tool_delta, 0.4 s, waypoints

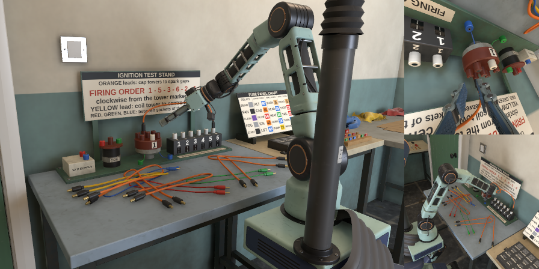R -135 232 1194, -80 56 18, -23 0 -97, 24. Base. Camera 387, 0 23 97, 100 -2 0

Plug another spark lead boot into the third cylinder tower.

R574470416500552498500
